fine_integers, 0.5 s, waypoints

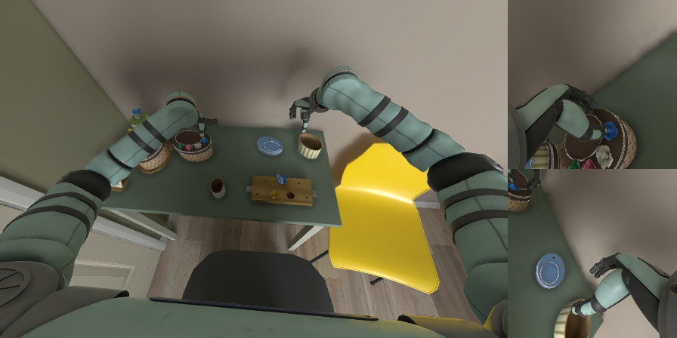R 581 -112 169, 1 0 -100, 91 43 0, 61, tips 13 2 105, 18 76 105, 3 76 105. L 583 235 99, -1 0 -100, -97 -24 1, 31, tips 13 -18 104, 20 -61 105, 5 -62 105. Base. Head 4 51. Camera 122 4 569, 54 5 -84, 7 -100 -1
58123,-11243,16928,16811,26474,35,6099,1311,229,10464,1754,7569,10512,346,7607,10507,58333,23500,9921,24649,-19308,-108,3122,1315,-1758,10394,2018,-6113,10510,507,-6166,10511,0,0,0,691,8818

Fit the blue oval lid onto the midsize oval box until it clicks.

58929,-8918,14313,19616,24116,348,8060,1239,-1039,10354,1754,8869,10412,346,9007,10507,58377,23829,12816,23287,-21089,74,3207,1306,-1680,10463,2013,-6138,10505,503,-6173,10507,5,0,-4,692,8812
